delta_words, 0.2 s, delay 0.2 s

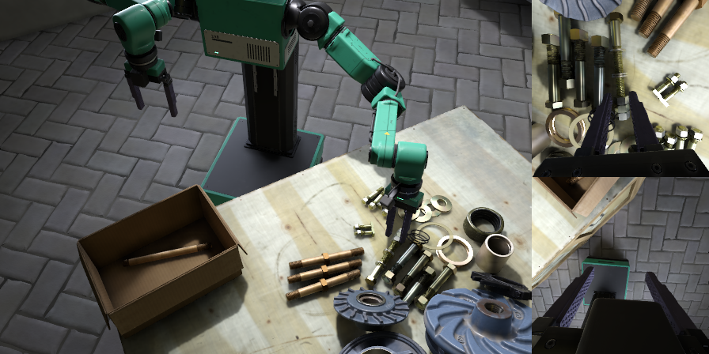R -293 773 857, 0 100 0, -95 0 32, 80. L 288 1007 629, -1 97 -25, -80 14 58, 26. Camera 1060, -3 77 63, 100 4 0

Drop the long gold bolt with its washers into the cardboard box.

R right 1 up 1 away 1 tipaway 0 L left 4 down 1 near 3 tipnear 1
